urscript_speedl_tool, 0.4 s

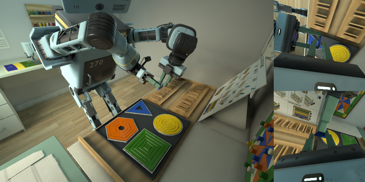R 116 318 578, 72 34 -61, -43 -48 -77, 36. L 132 292 566, -27 94 22, 72 34 -61, 20. Base. Camera 1253, 0 51 86, 100 1 0

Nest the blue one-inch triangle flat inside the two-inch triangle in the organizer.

speedl(in_tool([-0.010, -0.004, -0.002, 0.01, -0.03, 0.00]), a=5) # right
rq_move(186) # right
speedl(in_tool([0.001, 0.000, -0.018, 0.00, 0.00, 0.00]), a=5) # left
rq_move(209) # left
set_base([0.000, 0.000, 0.000])
